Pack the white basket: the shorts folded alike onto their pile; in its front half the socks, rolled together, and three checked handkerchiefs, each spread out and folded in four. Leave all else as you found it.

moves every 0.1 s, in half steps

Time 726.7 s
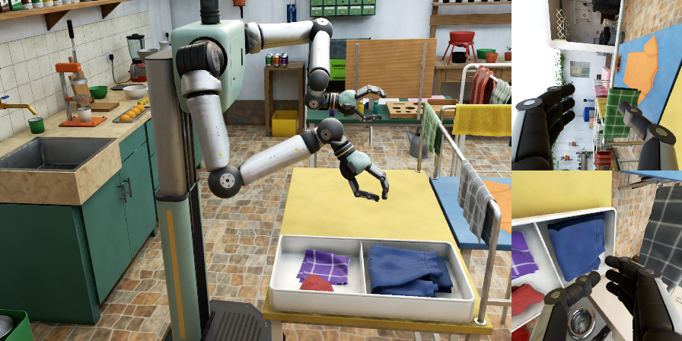C522 R585647578559574469576435491007t500496641i523521646m500521646r477521647e472635577 L606611684598509483491600501066t500542645i523459647m500459647r477459647e559552750

R561396554486496444500e532478467
R549400561491492443500e527474463
R533408563493490447500e519472459
R514420563497488451500e517472461
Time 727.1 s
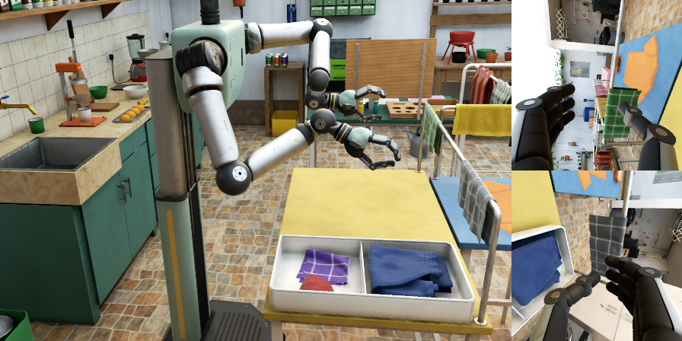C522 R595628589583546468548412499007t500496641i523521646m500521646r477521647e479628568 L606611684598509483491600501066t500542645i523459647m500459647r477459647e559552750

R502432557499488454500e512470460
R493446549503488462500e509470460
R488456543505488468500e508470463
R486466534504488473500e505474468
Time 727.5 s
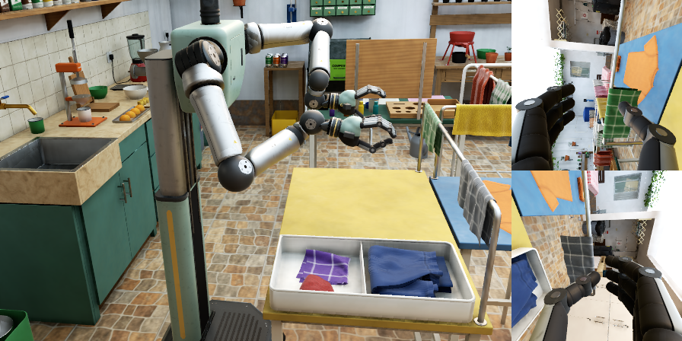C522 R595615601595519477520402500007t500496641i523521646m500521646r477521647e481622560 L606611684598509483491600501066t500542645i523459647m500459647r477459647e559552750

R486476524502490480500e503478475
R488482517502492486500e502484480
R492488509502496493500e503490488
R495494504500498497500
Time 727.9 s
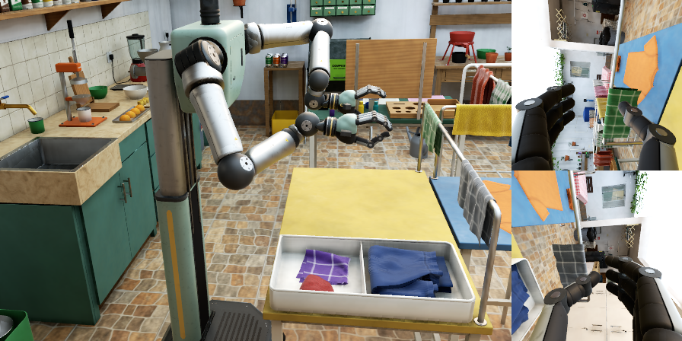C522 R593611605598509482509400499007t500496641i523521646m500521646r477521647e482618556 L606611684598509483491600501066t500542645i523459647m500459647r477459647e559552750

hold
R497500503500500500500
hold
hold
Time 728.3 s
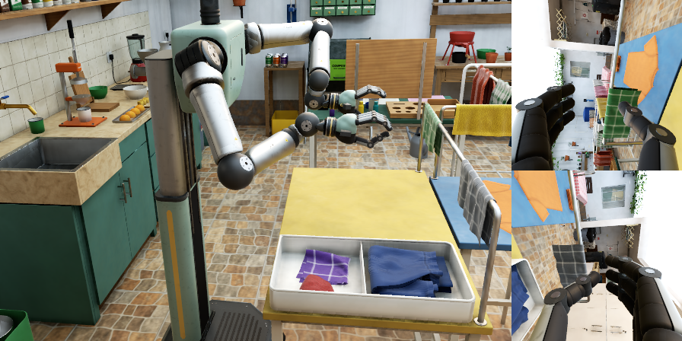C522 R593611605598509483509400499007t500496641i523521646m500521646r477521647e482618555 L606611684598509483491600501066t500542645i523459647m500459647r477459647e559552750

L496500498497500503500
L493504495489498506500
L491508489479496509500
L489516483467494513500
